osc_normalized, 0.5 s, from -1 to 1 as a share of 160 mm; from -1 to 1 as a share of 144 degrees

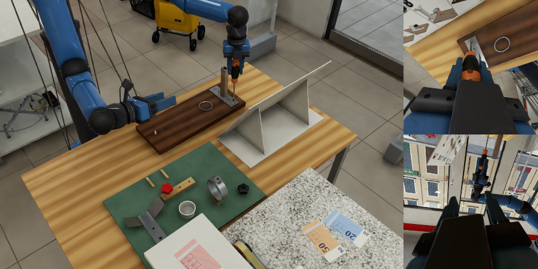R 559 -340 303, 48 86 -18, -85 40 -35, 56. L 677 15 202, 1 -1 -100, -92 -40 -1, 33. Base. Camera 1000 -1132 1073, -26 64 -72, 93 37 -1

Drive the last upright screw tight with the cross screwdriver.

[0.000, 0.000, 0.000, 0.000, 0.000, 0.000, -0.18, 0.000, -0.012, 0.002, -0.001, 0.000, 0.447, 1.00, 0.000, 0.000, 0.000]
